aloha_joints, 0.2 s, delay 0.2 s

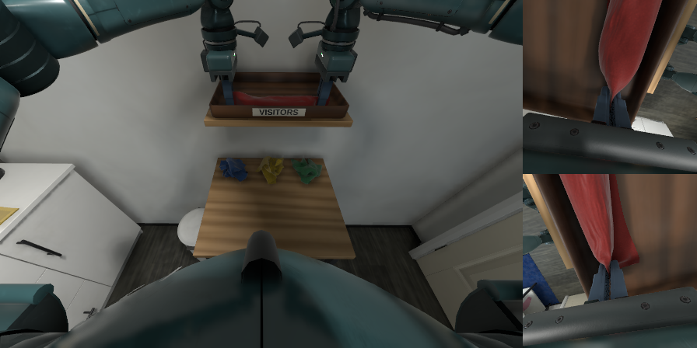R joints 117 25 -108 72 -67 90 -47, 551 -154 385, 5 0 -100, 100 -1 5, 5. L joints 111 16 -98 65 107 -94 -41, 553 82 385, 5 -1 -100, -100 0 -5, 4. Torso joints 431. Base. Head 0 48. Camera 108 0 597, 67 0 -74, 0 -100 0
[1.936, 0.281, -1.710, 1.141, 1.876, -1.647, -0.715, 0.03, 2.042, 0.444, -1.885, 1.253, -1.174, 1.574, -0.814, 0.04, 0.431, 0.000, 0.000, 0.000, 0.001, 0.838]

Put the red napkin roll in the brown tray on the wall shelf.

[1.896, 0.188, -1.697, 0.917, 1.940, -1.780, -0.822, 0.02, 1.944, 0.262, -1.881, 0.841, -1.060, 1.838, -1.004, 0.04, 0.431, 0.000, 0.000, 0.000, 0.003, 0.836]
